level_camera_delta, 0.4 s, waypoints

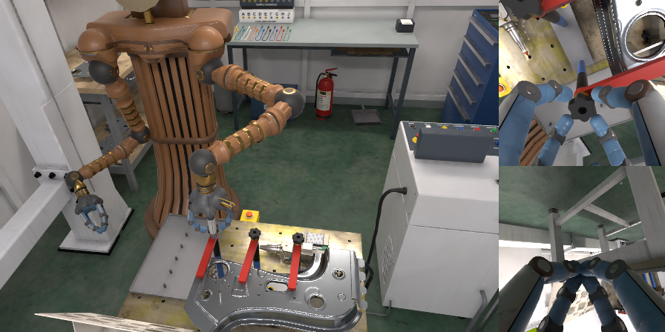R -767 1239 1143, 51 58 -64, 74 -67 -2, 6, tips 0 -14 178, 11 -2 179, 1 11 179, -10 -1 179. L -176 922 840, -1 100 0, 18 0 -98, 44, tips 0 32 178, 31 1 178, 0 -32 178, -32 0 178. Base. Camera 1233, -3 62 79, 100 5 0

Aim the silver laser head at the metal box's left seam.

R500500500500500500494t500502499i495499498m500497498r504501498 L500499499501412500501t500499500i500500501m500499500r500500501 B500500500
